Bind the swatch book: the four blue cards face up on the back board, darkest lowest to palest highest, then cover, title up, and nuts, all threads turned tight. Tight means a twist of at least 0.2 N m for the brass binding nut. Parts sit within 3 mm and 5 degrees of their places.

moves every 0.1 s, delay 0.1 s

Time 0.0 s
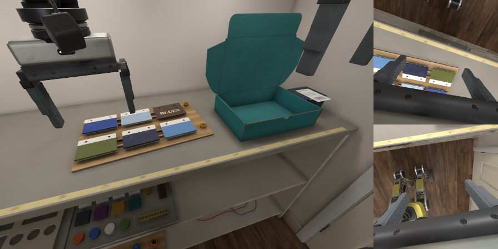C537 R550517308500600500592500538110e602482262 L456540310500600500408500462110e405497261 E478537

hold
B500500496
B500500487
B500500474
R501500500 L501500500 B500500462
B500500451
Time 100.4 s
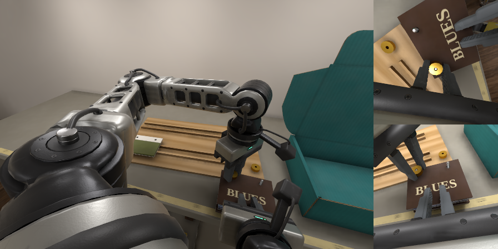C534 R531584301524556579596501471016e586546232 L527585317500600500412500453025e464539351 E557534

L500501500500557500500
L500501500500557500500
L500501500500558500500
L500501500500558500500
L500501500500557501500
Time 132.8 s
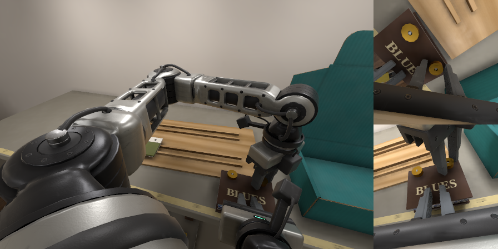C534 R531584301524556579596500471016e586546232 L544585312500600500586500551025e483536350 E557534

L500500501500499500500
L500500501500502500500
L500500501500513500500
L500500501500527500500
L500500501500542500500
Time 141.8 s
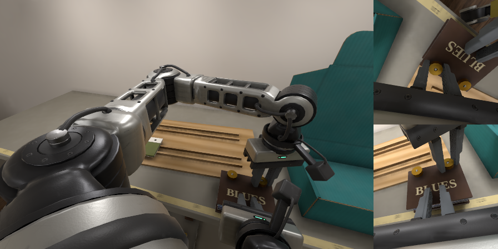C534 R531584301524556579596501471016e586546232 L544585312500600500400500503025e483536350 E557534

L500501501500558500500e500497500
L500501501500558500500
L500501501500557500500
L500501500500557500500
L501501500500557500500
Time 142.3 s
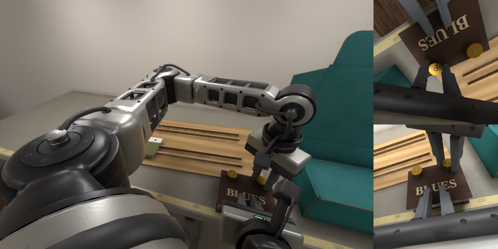C534 R531584301524556579596501471016e586546232 L544585312500600500456500590025e483536350 E557534

L501501500500556500500
L501501500500547500500
L500501500500534500500e500497500
L500501500500519500500
hold
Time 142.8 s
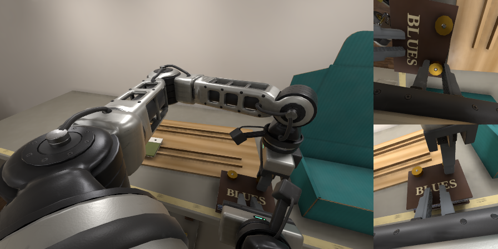C534 R531584301524556579596500471016e586546232 L544586312500600500538500593025e483536350 E557534

hold
hold
L501501500500500500511
hold
hold
L500500501
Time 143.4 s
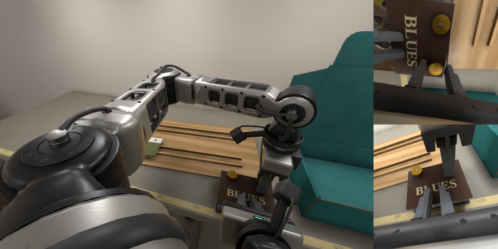C534 R531584301524556579596501471016e586546232 L544586312500600500540500591036e483536350 E557534

L500500501500493500500
L500500501500480500500
L500500500500465500500
L500500500500452500500
L500501500500445500500
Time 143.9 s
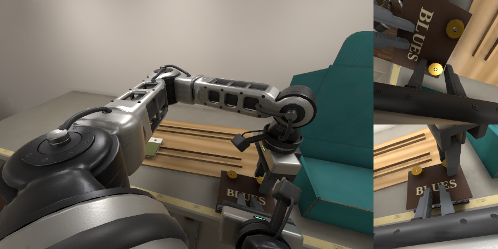C534 R531584301524556579596500471016e586546232 L544586312500600500502500600036e483536350 E557534

L500501500500443500500
L500500500500443500500e500498500
L501500501500443500500
L501500501500443500500
L500500500500443500500
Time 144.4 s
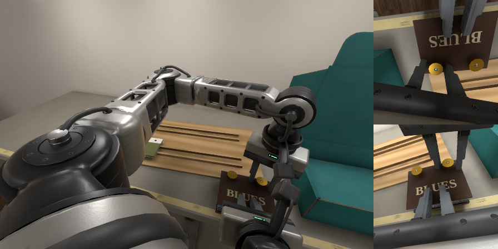C534 R531585301524556579596500471016e586546232 L544586312500600500413500549036e483537350 E557534

L500500500500443500500e500498500
L500501500500443500500
L500500501500442500500
L500500501500442500500
L500500500500443500500
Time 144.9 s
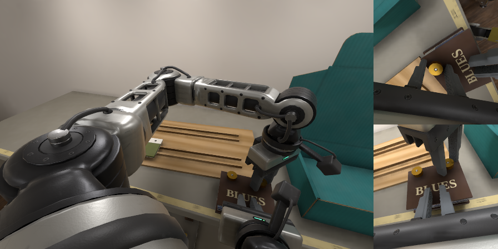C534 R531585301524556579596500471016e586547232 L544586312500600500417500445036e483537350 E557534

L500501500500443500500e500498500
L500501500500443500500
L501500500500443500500
L500500500500443500500
L500500501500443500500
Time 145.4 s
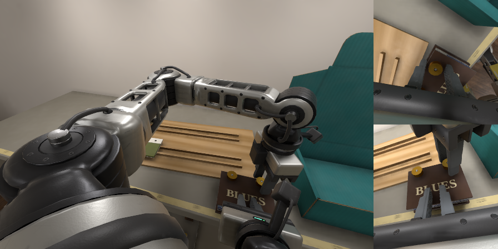C534 R531585301524556579596500471016e586547232 L544586312500600500499500400036e483537350 E557534

L500500501500442500500e500497500
L500501500500442500500
L500500500500443500500
L500500500500443500500
L500500500500443500500
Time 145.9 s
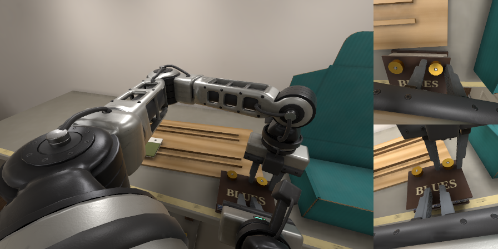C534 R531585301524556579596501471016e586546232 L544586312500600500588500453036e483536350 E557534

L501501500500443500500
L501501501500448500500e501496500
L500500501500459500500
L500499500500473500485
L500500500
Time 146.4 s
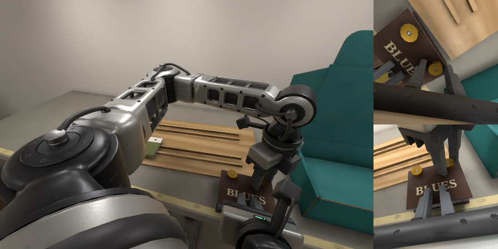C534 R531584301524556579596501471016e586546232 L544585312501600500586499552033e483535350 E557534

hold
hold
L500501500500507500495
L500501500500520501500
L500501500500534501500
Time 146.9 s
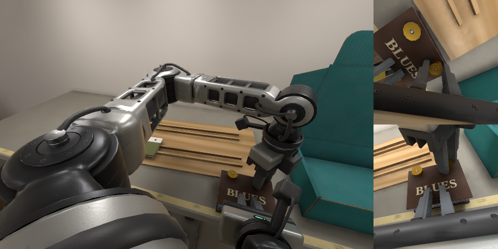C534 R531584301524556579596500471016e586546232 L544585312500600501587499549025e483535350 E557534

L500501500499547500500
L500501500499555500500
L500501500500557500500
L500501500500557500500
L500501500500557500500e500497500
